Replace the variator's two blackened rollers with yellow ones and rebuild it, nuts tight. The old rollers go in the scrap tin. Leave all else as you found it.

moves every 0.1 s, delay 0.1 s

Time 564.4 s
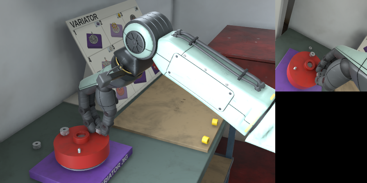C526 R479598408500600500423500564010t520542648i531571650m508572650r487551567e572565344

R500500500500476500500t500504499i500498499m500498499r500501500
R500500500500486500500t500500499i500501500m500501500r500499500
R500500500499502500500t500499500r500499500
R500500499499515500500i500501500m500501500
R500500499500525500500i500501500m500501500
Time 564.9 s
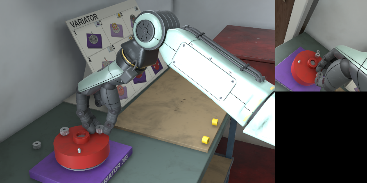C526 R479598408500600500411500545013t520540648i531572650m508573650r487550567e572565347

R500500499500530500500t500498500i500504500m500504500
R499500499500532500500t500497500
R499500500501532500500t500498500m500503500
R499500500501533500500t500499500m500501500r500499502
R499500500500534499500t500499500m500499500r500499506
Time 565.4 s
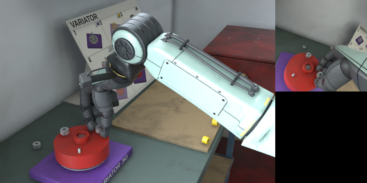C526 R479598408499600500449500586020t519538648i531576650m508577650r487550567e571565344

R499500500500535499500r500497507
R499500500500537499500t500502500i500498500m500497500r500499510
R499500500500540499500t500504500i500495500m500495500
R499499500501539499500m500495500
R499499500501529499500t500504500i500495500m500498500
